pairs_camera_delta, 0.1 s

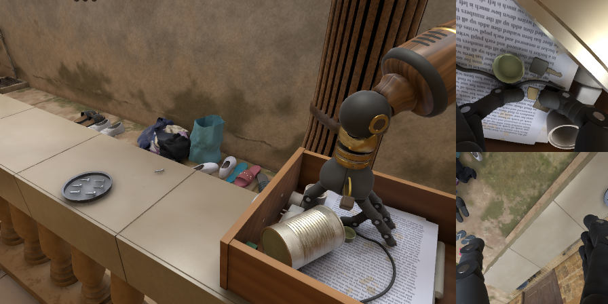R -419 -476 886, -2 85 53, 23 51 -82, 126, tips 0 -75 145, 23 74 147, 0 74 147, -23 74 147. L 213 138 596, -2 85 53, -92 -23 33, 16, tips 0 17 127, 23 -103 129, 0 -17 130, -23 -103 129. Camera 483, 2 -85 -53

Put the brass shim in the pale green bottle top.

R: position x=+0 y=+0 z=-1 | L: position x=+1 y=+2 z=+1 rotation rx=+0.0 ry=+0.0 rz=-0.2 grip=+4 thumb thumb_x=+0 thumb_y=+4 thumb_z=+3 index index_x=+0 index_y=+1 index_z=+0 middle middle_x=+0 middle_y=+0 middle_z=+0 ring ring_x=+0 ring_y=+1 ring_z=+0
